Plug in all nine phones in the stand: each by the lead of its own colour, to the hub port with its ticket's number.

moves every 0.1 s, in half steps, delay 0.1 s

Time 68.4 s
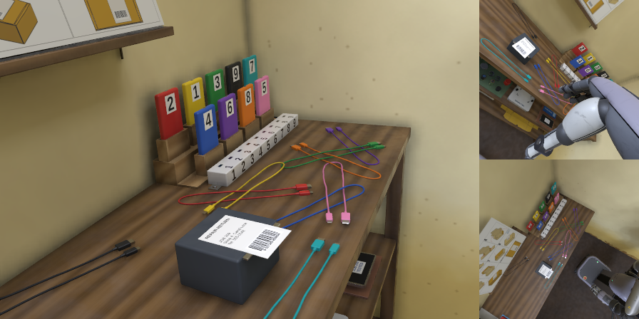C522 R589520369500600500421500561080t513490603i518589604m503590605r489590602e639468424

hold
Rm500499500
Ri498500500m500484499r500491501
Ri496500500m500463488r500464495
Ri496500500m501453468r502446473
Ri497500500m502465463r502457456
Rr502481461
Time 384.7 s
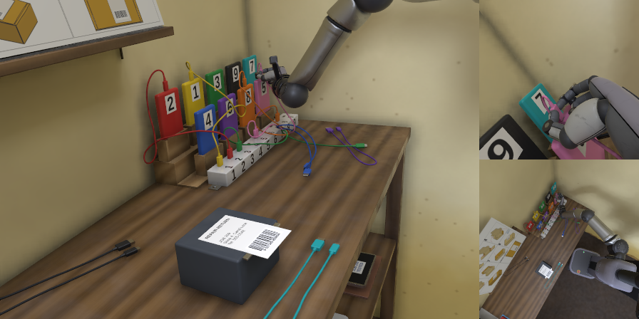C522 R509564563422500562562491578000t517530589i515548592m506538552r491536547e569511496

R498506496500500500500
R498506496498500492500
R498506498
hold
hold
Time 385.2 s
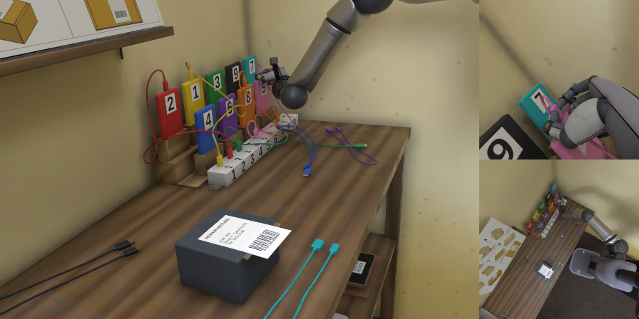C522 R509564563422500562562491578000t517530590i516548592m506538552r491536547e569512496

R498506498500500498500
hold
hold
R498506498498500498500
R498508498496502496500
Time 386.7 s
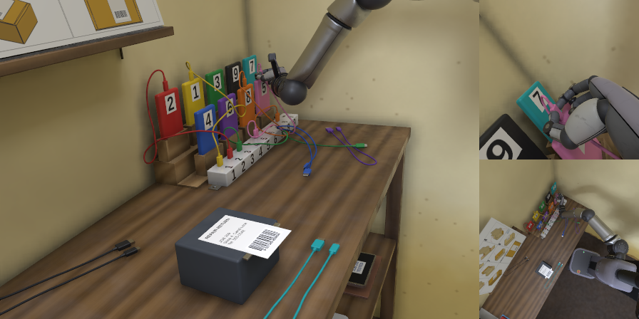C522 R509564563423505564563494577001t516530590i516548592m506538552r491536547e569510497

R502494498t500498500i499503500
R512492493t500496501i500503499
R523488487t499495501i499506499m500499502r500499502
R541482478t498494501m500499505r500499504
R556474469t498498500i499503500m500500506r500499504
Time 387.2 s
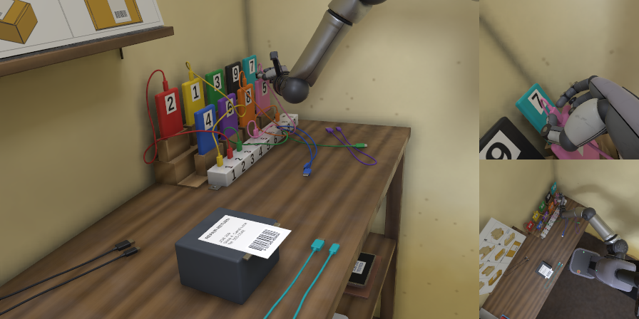C522 R510563562423505564563494577009t516524591i515554591m506537553r491535548e570507498

R576466460m500500505r500499505
R591460451m499500505r500499504
R603464445r500499504
R605472444
R599484447m500500501
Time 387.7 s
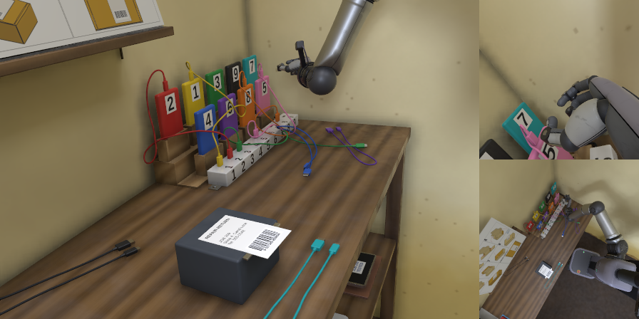C522 R527557554423505563563494577010t514523591i515556591m505537561r491534555e579495504

R585492454
R556496469
R529498482m500500501
hold
hold
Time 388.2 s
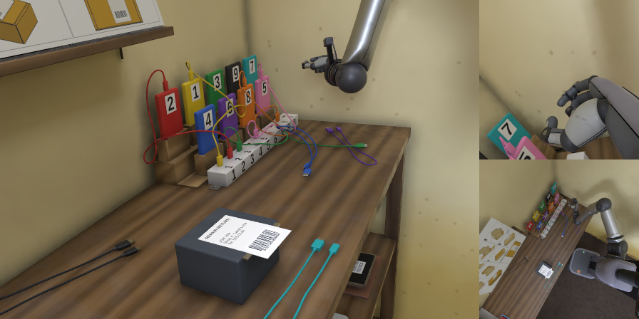C522 R540555547423505563563494577010t514523591i515556592m505537562r491534555e588490507

R500498498
hold
Rt500500501i500501502
Rt500494507i498507509
Rt500482513i498520513
Rt500475512i498526510
Rt499474505i500523503
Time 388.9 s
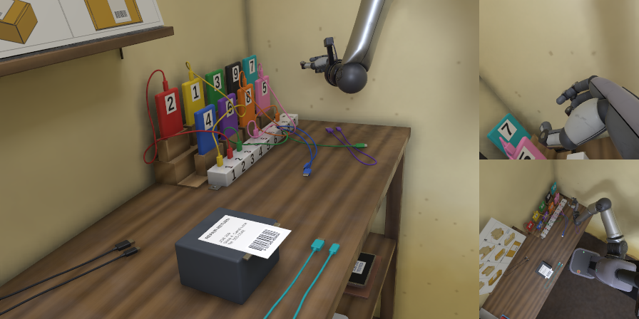C522 R540555547423505564563494577029t515512601i512571604m505537563r491534555e588490507

Ri501513499
Rt499491499
Rt499496499
hold
hold
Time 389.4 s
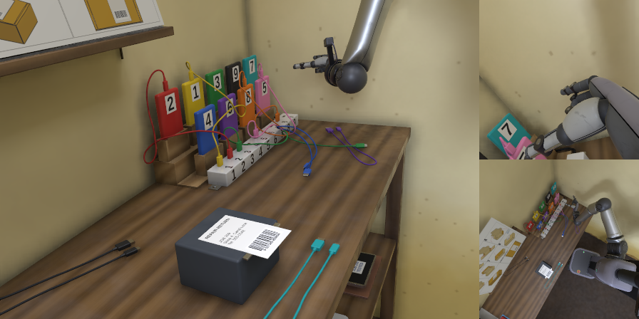C522 R540555547423505564563494577060t513489603i513589604m505537563r491534555e588490507

R490504493494488492500t500509501i500492501
R478510491487478483500t500514501i500489501
R469514484483468475500t500512501i500489500
R469516480482466471500i500487500
R471516476484464471500t500504499i500487500
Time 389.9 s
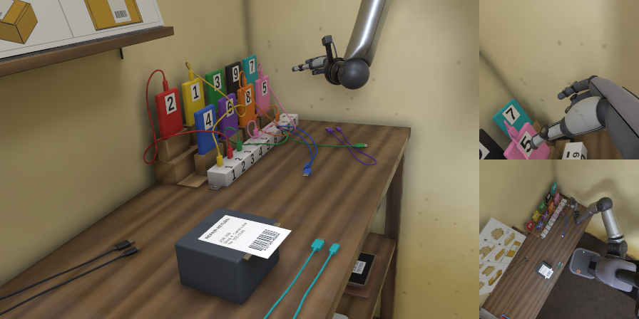C522 R537557545417516553553494585041t513503606i513576605m505537563r491534555e588487506

R475516475484466469500t500503498i500487500
R477514473486466469500t500509499i500488500
R482514469486466467500t500511500i500490500
R486512467488464467500t500511500i500496500e495460480
R490512467490464467500t500510500i500497500
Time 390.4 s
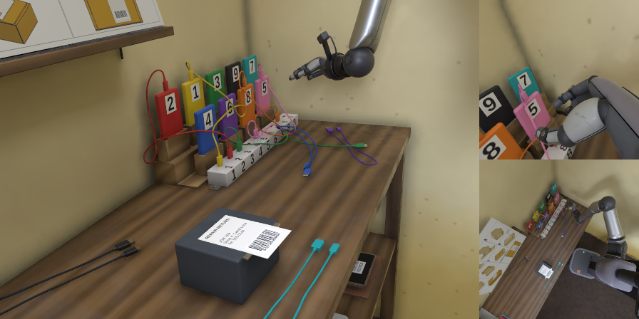C522 R532562539413539529530495595021t513513604i513558605m505537563r491534555e589480504

R496512468492464468500t500502499i500496499
R498512466494466468500t501513497i502482495m500500498r500500498
R504512466496466468500t499503500i499499500m501500500r500501500
R506512466496466466500t499502501m500500501r500500501
R510512468498466466500t500503500i500501501m500500501r500500501
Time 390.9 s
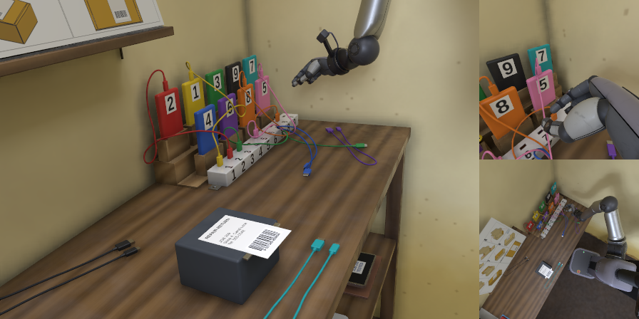C522 R531565532420560506504496600006t513524603i513549604m505537562r491534555e588473500

R514512471500466466500t500500501i500504501
R520512471502466466500
R521512473504466466500
R523512475506466466500t500499500
R525512479508466466500
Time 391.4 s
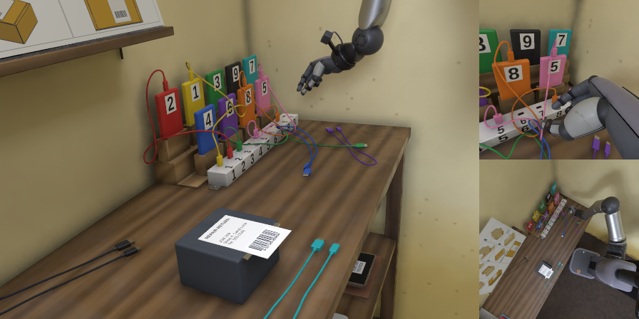C522 R535569526437577489479497598010t513523605i513555605m505537563r491534555e587467496

R529512482510466466500
R529510484510466468500
R533512488512466469500
R533512490514466469500
R534514494516466469500
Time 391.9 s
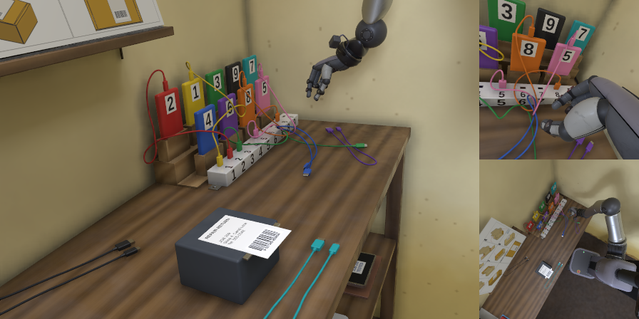C522 R542572523460590482456498590010t513523604i513555605m505537563r491534555e586464493

R534514496516466471500
R534514502518466471500
R534514504519466473500
R532512508521466473500
R532514510521466475500
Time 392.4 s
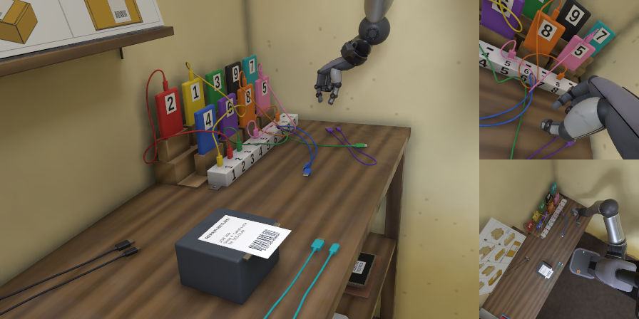C522 R549575523483598487435499576010t513523604i513555605m505537563r491534555e583463490

R529514514523466475500
R527514515525466477500
R527514519527466477500
R525516521527466479500
R521516523527466481500
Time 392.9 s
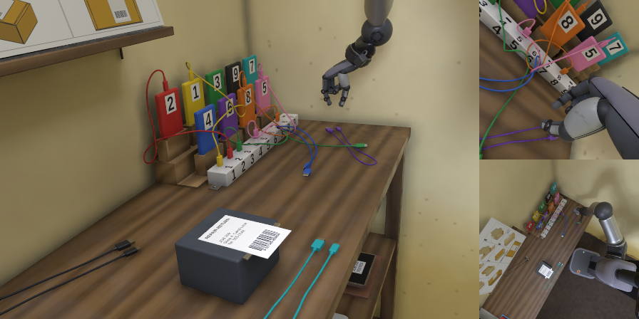C522 R556578527501600503419500558010t513523604i513555605m505537563r491534555e577466487

R519516525529466482500
R517518525531466484500
R513518527531466486500
R511518527531466488500
R506518528533466490500
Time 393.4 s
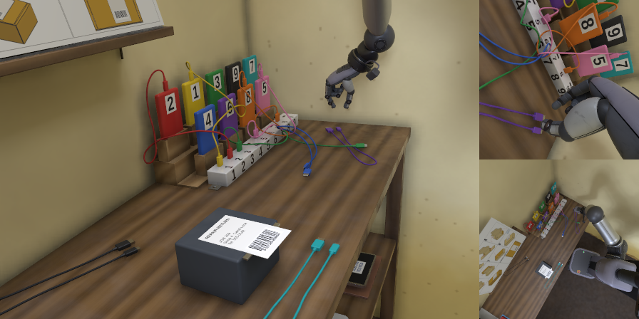C522 R559582533510596525407500537010t513523604i513555605m505537563r491534555e568472484

R504520528533466490500
R500520528534466492500
R497520526534466494500
R493522524534466496500
R491524522534466498500
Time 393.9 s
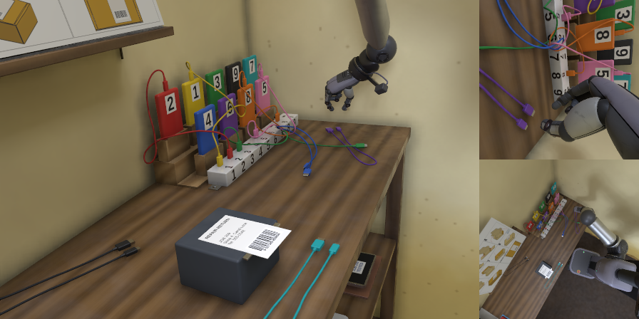C522 R560586540507587548401500513010t513523604i513555605m505537563r491534555e562483483

R487526521534468500500
R485528517532468502500
R483534515530470502500
R489544509522478501500
R494550504
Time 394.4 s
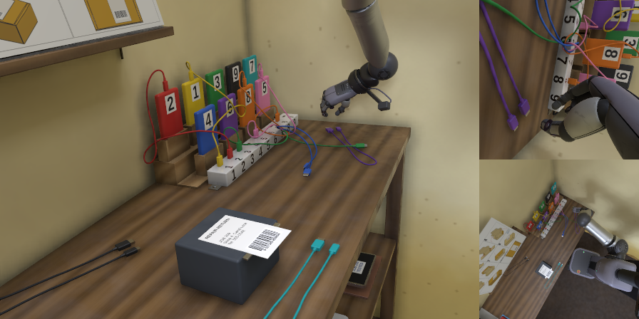C522 R556592545493574567400500490010t513523604i513555605m505537563r491534555e558496484

R500538500
hold
hold
hold
hold
R503506486500496500500
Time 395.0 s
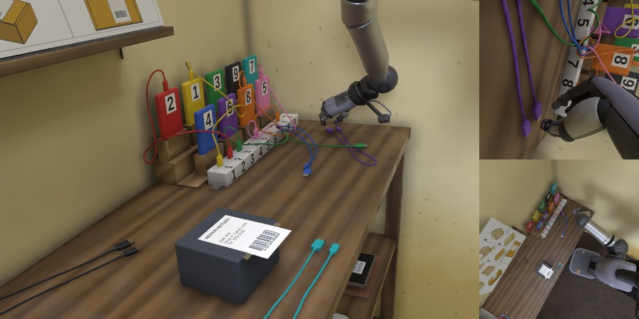C522 R556598545491572569401500487010t513523604i513555605m505537563r491534555e559504486

R505512476500490500500
R508520472
R505522478
R503522488
R500516496
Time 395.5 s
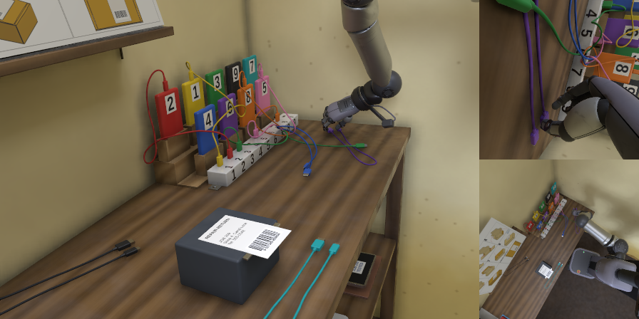C522 R556601542488572569401500483010t513523604i513555605m505537563r491534555e558507485

R500510506
R499504514
R497502520
R497502522
R497502516
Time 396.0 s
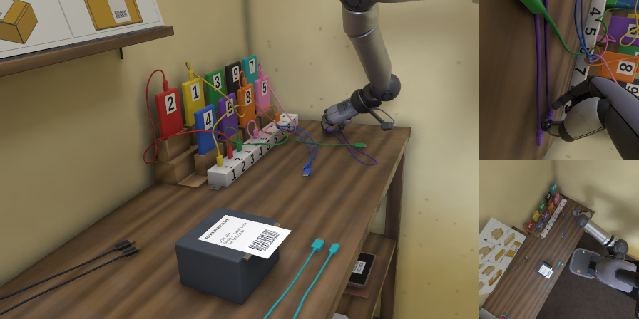C522 R556603544488572569401500483010t512523604i513555605m505537563r491534555e559509486

R500504508i499501500
hold
R500504502
hold
Rt501505500i501496500
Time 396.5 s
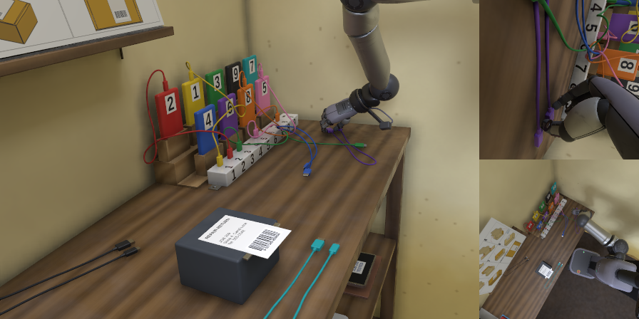C522 R556603545488572569401500483010t512523604i512556605m505537563r491534555e560509487

hold
Ri501495500
Rt501505500i501495500
Rt501501500
Rt501504498i501495498m500500499
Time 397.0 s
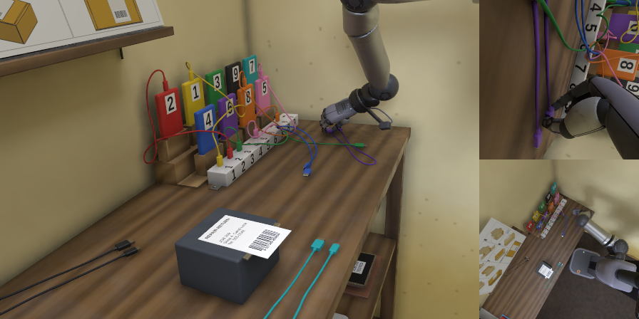C522 R556603545487572569402499483005t512527605i513553606m505537563r491534555e560509487

Rt502509497i502490497m500500497r500500498
Rt502513496i503487495
R504502500498500498500i502487496m500500497r500500497
R504496500m500500497
R504488498t501510497r500500498
